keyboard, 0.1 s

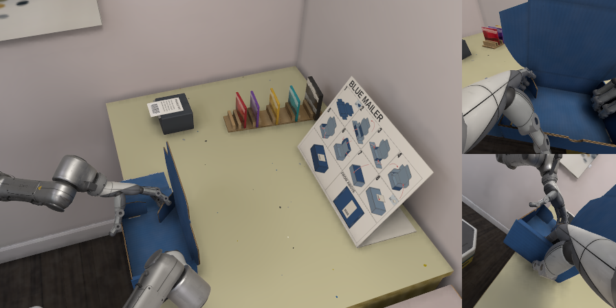R -155 1055 591, -7 99 16, -38 -17 91, 3, tips 18 43 132, 24 63 134, 6 63 133, -11 62 130. L -243 1026 757, 37 77 -52, -75 -8 -66, 104, tips 6 33 119, 34 -139 116, 5 -135 119, -11 -131 120. Base. Camera 1074, 0 71 71, 100 -1 0

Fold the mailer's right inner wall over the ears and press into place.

R> x3 thumb 0 -1 0 middle 0 -1 0 L> thumb -1 3 -2 index 0 -2 -2 middle 0 -2 -2
